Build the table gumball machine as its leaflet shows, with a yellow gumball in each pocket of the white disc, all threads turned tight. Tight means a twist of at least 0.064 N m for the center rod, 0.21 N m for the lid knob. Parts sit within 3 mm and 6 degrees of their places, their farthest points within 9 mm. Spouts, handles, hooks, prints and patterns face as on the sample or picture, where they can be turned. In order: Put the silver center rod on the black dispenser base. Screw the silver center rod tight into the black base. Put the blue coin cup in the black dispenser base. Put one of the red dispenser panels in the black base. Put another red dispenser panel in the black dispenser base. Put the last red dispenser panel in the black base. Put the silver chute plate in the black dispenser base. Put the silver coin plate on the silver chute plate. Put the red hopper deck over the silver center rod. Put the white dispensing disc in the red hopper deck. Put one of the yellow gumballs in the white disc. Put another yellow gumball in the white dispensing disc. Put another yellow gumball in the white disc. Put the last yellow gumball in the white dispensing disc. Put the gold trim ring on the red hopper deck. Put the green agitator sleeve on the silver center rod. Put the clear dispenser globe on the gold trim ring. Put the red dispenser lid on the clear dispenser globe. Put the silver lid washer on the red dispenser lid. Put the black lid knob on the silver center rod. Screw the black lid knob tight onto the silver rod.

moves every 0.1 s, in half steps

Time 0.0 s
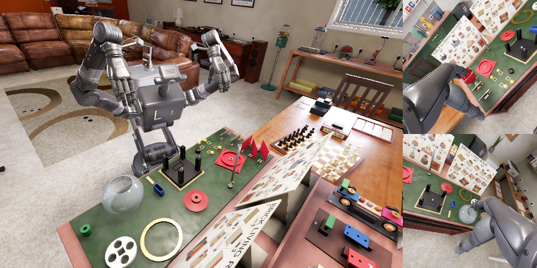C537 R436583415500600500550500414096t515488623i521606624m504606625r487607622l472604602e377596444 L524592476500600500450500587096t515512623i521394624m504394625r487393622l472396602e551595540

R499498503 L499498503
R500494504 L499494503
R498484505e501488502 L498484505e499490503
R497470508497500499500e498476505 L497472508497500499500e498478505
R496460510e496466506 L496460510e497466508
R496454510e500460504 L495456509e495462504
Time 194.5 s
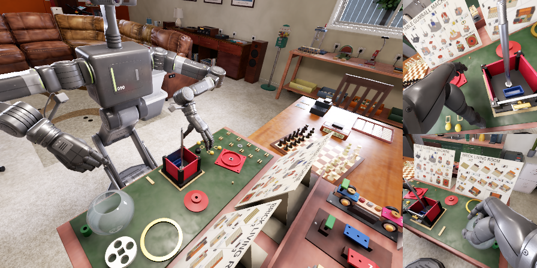C537 R428610357535584543578499438014t515526624i515568626m506543574r490541566l479539559e317575373 L505640418492599487415500553096t515524617i521385619m504383619r487384616l472387596e526591506

L612528518502494499500t499500500m500502502e506494556
L614528517502494499500t500497502e506492550
L614528517499492498500t500496502e503494542
L612530518499492498500t500496501i500503501m500502500
L612530518499492498500t500501500i500500501m500501500
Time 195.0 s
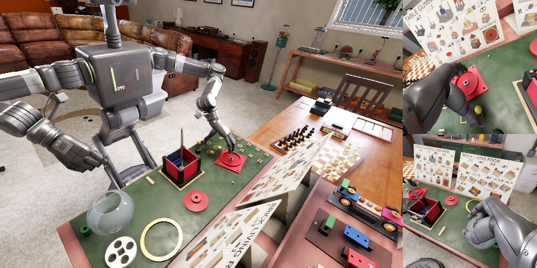C537 R428610357535584543578499437014t515526624i515568626m506543574r490541566l479539559e317574373 L532648422493599487412500548096t515520618i521387619m504386621r487385616l472387596e527590518

L600532516499494498500t500500501m500499500
L584532514499494498500i500499500m500499500
L565532510t500499500
L546528507
L526522504500498500500
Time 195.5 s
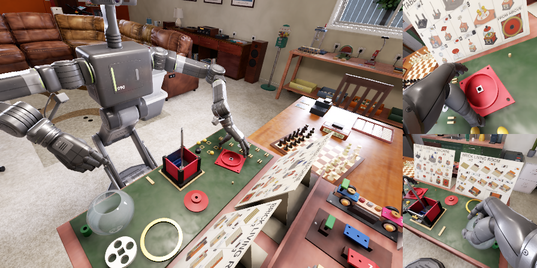C537 R428611357535584543578499437014t515526624i515568626m506543574r490541566l479539559e317574373 L549655424494599487411501545096t515520618i521386620m504385621r487385616l472387596e526593520

L512516503
L503510503
hold
hold
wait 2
L500502500t500498501i500505502m500503501r500501501l500502502
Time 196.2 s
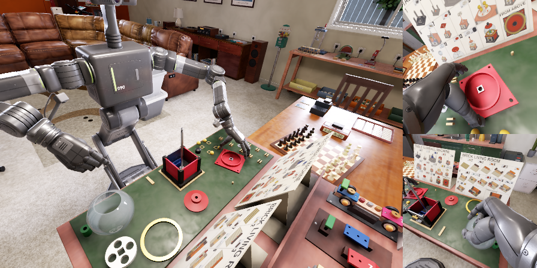C537 R428610357535584543578499438014t515526624i515568626m506543574r490541566l479539559e317574373 L550658425494599487411501545096t515520618i521386620m504385621r487385616l472387596e526594520

L500508500t500493504i500510505m500509504r500507505l500507505
L500516500t500490505i500512505m500512504r500511505l500510507
L501520502t500490504i500511503m500511503r500512504l500511506e500504496
L501520502t500491503i500509501m500509501r500512501l500509505e500502496
L501512502t500494502i500503501m500511501r500511500
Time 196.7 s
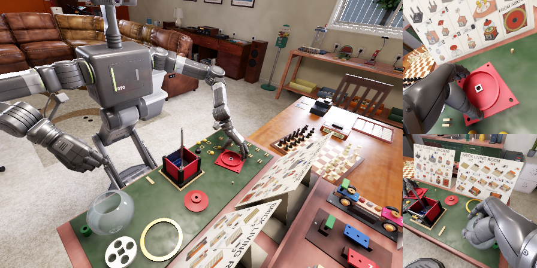C537 R428611357535584543578499438014t515526624i515568626m506543574r490541566l479539559e317575373 L551661424495599487411501545094t515509624i521399625m504400625r488399622l472401605e526595519

L499508503t500502499i500501501m500506500r500510500l501502501
Lt500507497m500505500r500505500l501503501
Lt500498501i500506501m500501500l500503501
Lt500482504i500513502m500504501
Lt501467504i500519502m500507500
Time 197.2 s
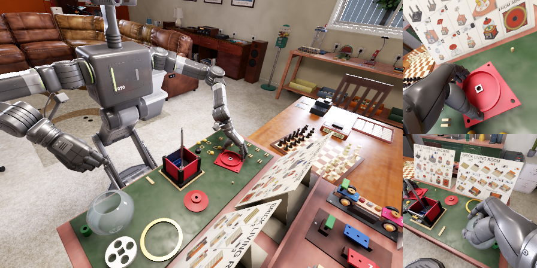C537 R428610357535584543578499438014t515526624i515568626m506543574r490541566l479539559e317575373 L551662425495599487411501545092t515511623i521401626m504407625r488408622l473409609e526595519

Lt501465503i500520502m500509500
L501502502500500500500t501463503i500525500m500514499r500502500l500498499
Lr500505500l500501500
hold
L500500500m500511499
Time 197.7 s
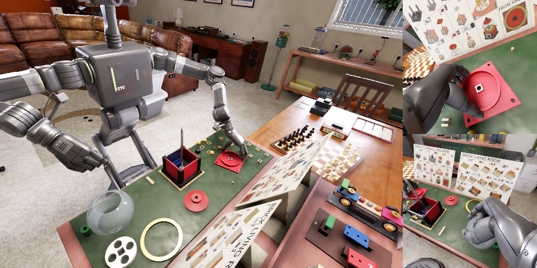C537 R428611357535584543578499438014t515526624i515568626m506543574r490541566l479539559e317575373 L551662425494599487411501545088t515509624i521403625m504408625r488412621l474414610e526595519

L498496501
L498488501
L501478502
L498464501
L493450499499502498500
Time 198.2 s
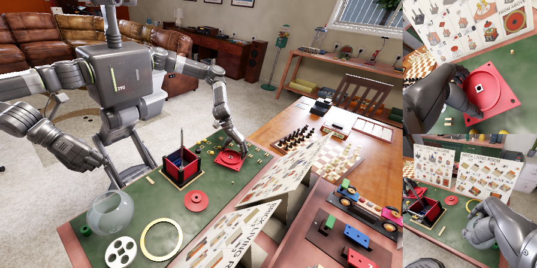C537 R429611357535584543578499438014t515526624i515568626m506543574r490541566l479539559e317575373 L550658425495599488411501545088t514508624i521403625m504409625r488413622l474415610e526594519

L482436494500504500500t503464503i499524501
L473426492500506500500
L463416490498506501500
L453410487498508501500e506462493
L446402486500510500500e506454489
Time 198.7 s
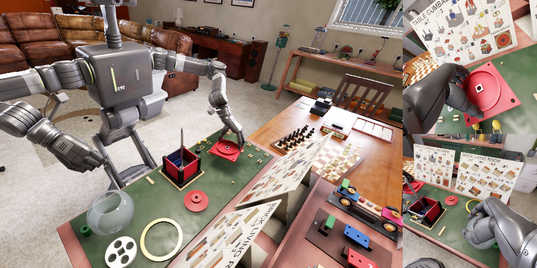C537 R428610357535584543578499438014t515526624i515568626m506543574r490541566l479539559e317575373 L543641422494599487413501549088t514508624i521403625m504409625r488413622l474415610e527587520

L439400484500510500500
L437398485500510500500
L437400485500510500500
L437400485500512500500
L435400486501512502500e500450474
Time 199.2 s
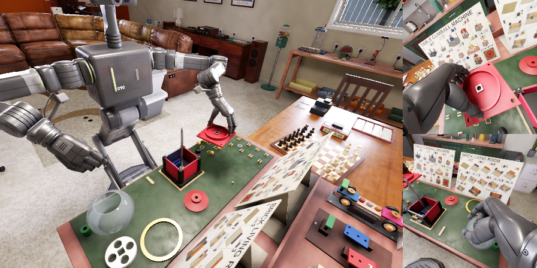C537 R428611357535584543578499438014t515526624i515568626m506543574r490541566l479539559e317574373 L527615418494599488418502557088t515508624i521403625m504409625r488413622l474414610e528577515

L435402484501510502500
L431408481500510500500
L426420475498510501500
L423432467498510501500
L420448460501510502500
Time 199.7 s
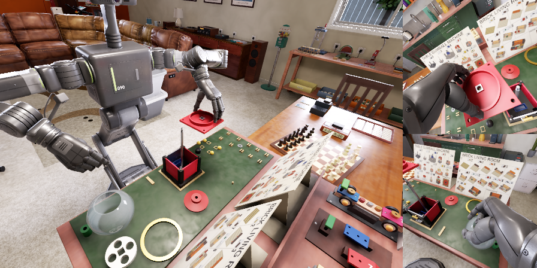C537 R428611357535584543578499438014t515526624i515568626m506543574r490541566l479539559e317574373 L509596411492599488423501564088t515508624i521403625m504409625r488413622l474414610e527567505

L419464456500510500500
L426482458500510500500e478476433
L438498466t503465503i498525500
L454508474498504501500
L470512485498504501500
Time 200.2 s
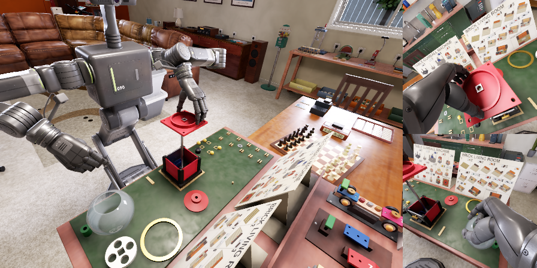C537 R428611356535584543578499437014t515526624i515568626m506543574r490541566l479539559e317574373 L493594401492599489427501568088t516509624i520403625m504409625r488413622l473414610e522562490

L484514492
L493512499
L498508501
hold
Lt500465503i500525501
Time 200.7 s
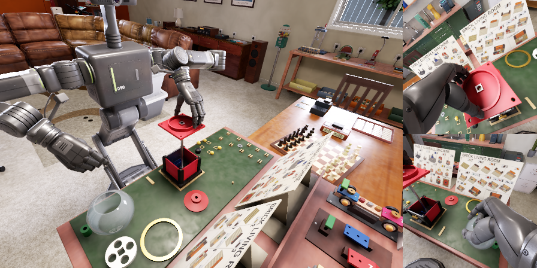C537 R428611357535584543578499438014t515526624i515568626m506543574r490541566l479539559e317574373 L492597400491599489427501569088t516509624i520403625m504409625r488413622l473414610e522564488

hold
hold
L500498504501500502500
L502500506503502501500
L502502506503504501500
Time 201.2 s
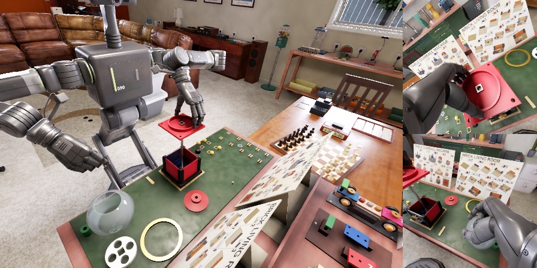C537 R428611357535584543578499438014t515526624i515568626m506543574r490541566l479539559e317574373 L492597401491599490428500569088t515509624i521403625m504409625r488413622l473414610e522564488

L502506506
L500508504
L499508503
L501508502t500466503m501510500
L501508502
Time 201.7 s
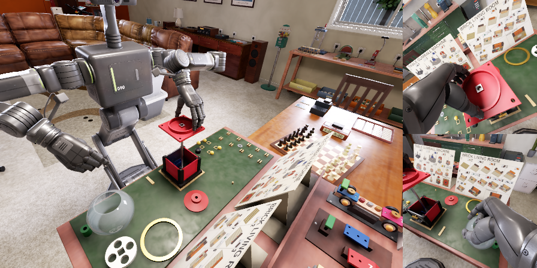C537 R428611357535584543578499438014t515526624i515568626m506543574r490541566l479539559e317574373 L492600401491599491429500570088t514509624i521403625m504409625r488413622l473413610e522566488

L502508504
L500508504
L500508504
L501508502
L501508502
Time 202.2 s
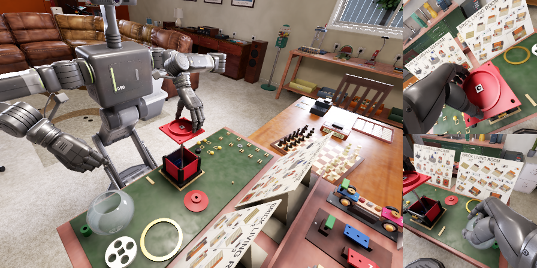C537 R428611357535584543578499438014t515526624i515568626m506543574r490541566l479539559e317574373 L492602401491599491429500570088t514508624i521403625m504409625r488413622l473413610e522567489

L501510502
L499508503
L502508504
L502506504
Lt502467503i499526500
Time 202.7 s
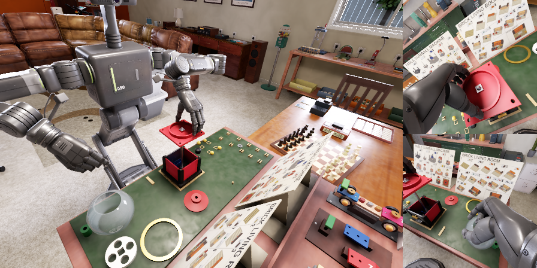C537 R428611357535584543578499438014t515526624i515568626m506543574r490541566l479539559e317574373 L492605401491599491429500570088t514509624i521403625m504409625r488413622l473413610e523569489

hold
hold
L499504503
L499516503
L499532503
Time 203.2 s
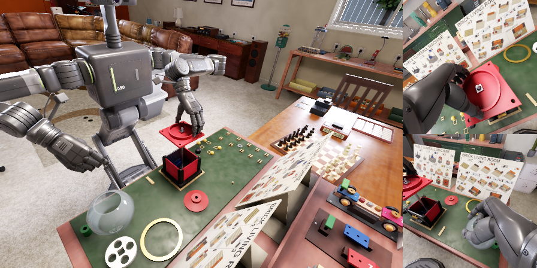C537 R428611357535584543578499438014t515526624i515568626m506543574r490541566l479539559e317574373 L492607401491599491429500570088t514509624i521403625m504409625r488413622l473413610e523570489

L500546504e500518500
L500558504t503467503
L502566504
L499568503
L499568503
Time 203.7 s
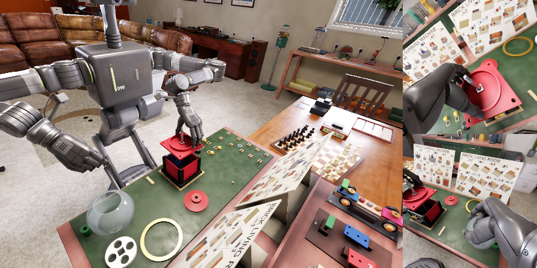C537 R428611357535584543578499438014t515526624i515568626m506543574r490541566l479539559e317574373 L492623401491599491429500570088t515509624i521403625m504409625r488413622l473412610e523577489

L499562503
L500556504e498526501
L500542504
L502530504
L499516503
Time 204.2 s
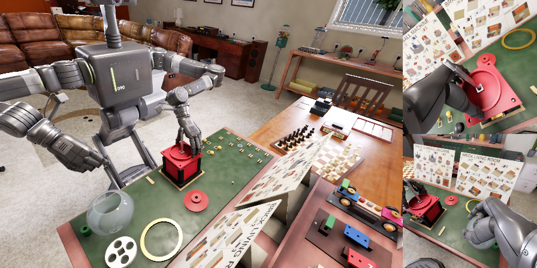C537 R428611357535584543578499438014t515526624i515568626m506543574r490541566l479539559e317574373 L492635401491599491429500570088t516509624i521403625m504409625r488413622l473412610e523584490

L499506503
L499500503
Lt500467503
hold
hold
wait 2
